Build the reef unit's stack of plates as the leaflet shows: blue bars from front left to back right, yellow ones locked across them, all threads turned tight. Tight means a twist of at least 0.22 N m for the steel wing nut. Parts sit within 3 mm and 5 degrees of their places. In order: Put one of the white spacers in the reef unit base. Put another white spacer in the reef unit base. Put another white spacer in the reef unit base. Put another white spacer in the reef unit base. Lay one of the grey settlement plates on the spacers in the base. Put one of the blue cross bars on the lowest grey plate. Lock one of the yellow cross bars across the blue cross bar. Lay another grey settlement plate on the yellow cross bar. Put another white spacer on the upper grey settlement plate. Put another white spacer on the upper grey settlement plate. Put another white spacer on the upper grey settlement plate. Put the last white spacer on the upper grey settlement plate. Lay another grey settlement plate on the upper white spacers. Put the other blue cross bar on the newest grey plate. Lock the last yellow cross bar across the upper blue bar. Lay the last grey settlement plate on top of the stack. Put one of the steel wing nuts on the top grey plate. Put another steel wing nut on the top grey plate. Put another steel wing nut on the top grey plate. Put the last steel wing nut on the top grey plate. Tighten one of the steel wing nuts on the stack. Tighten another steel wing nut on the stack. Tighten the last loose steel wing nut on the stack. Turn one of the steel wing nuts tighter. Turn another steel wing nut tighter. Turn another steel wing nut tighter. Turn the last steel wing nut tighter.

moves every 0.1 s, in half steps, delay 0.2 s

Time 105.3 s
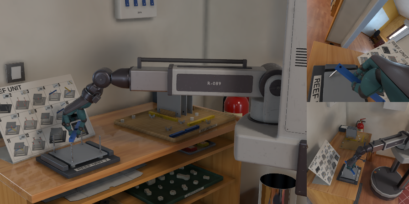C515 R428628618499600506400499500011t515534622i524560622m507560623r492528569l484529562e481578616

hold
R500500506
hold
hold
R502498502
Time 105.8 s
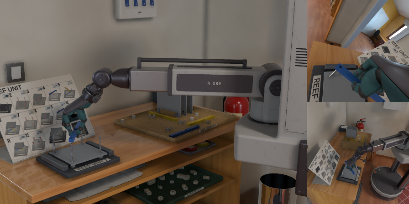C515 R428629618499600506400499500011t515534622i524560622m507560623r492528569l484529562e481578616

hold
R500500502498502500500
R502502502496506502500
R502504500496506502500
R502506502
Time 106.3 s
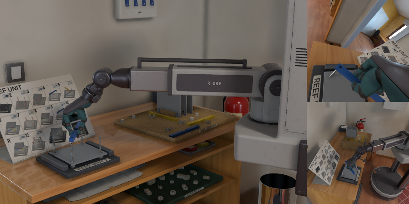C515 R428629618499600505400499501011t515534622i524560622m507560623r492528569l484529562e481578616

R500506502
R500508502
R500508502
R500508502
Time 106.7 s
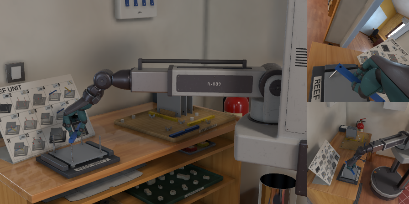C515 R428630618499600503400498504011t515534622i524560622m507560623r492528569l484529562e482579616

R500508504
R502510504
R502520502
R500536502
